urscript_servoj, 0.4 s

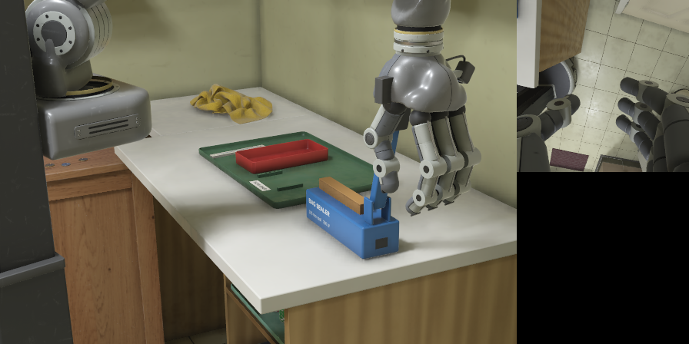R joints 46 42 -38 88 8 71 -17, 252 -577 233, 0 0 -100, -6 -100 0, 52, tips 0 -44 176, 30 32 178, 0 32 178, -30 32 178. Torso joints 879. Camera -497 -1236 590, 57 76 -32, 79 -61 -3
servoj([0.7945, 0.7263, -0.6661, 1.5298, 0.1422, 1.2441, -0.2979])
rq_move(167)
set_thumb([0.000, -0.044, 0.176])
set_index([0.030, 0.032, 0.178])
set_middle([0.000, 0.032, 0.178])
set_ring([-0.030, 0.032, 0.178])
set_torso([0.879])

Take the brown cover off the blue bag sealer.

servoj([0.7394, 0.6056, -0.6177, 1.7447, 0.1278, 1.0863, -0.4541])
rq_move(205)
set_thumb([0.000, -0.023, 0.172])
set_index([0.030, 0.021, 0.176])
set_middle([0.000, 0.021, 0.176])
set_ring([-0.030, 0.021, 0.176])
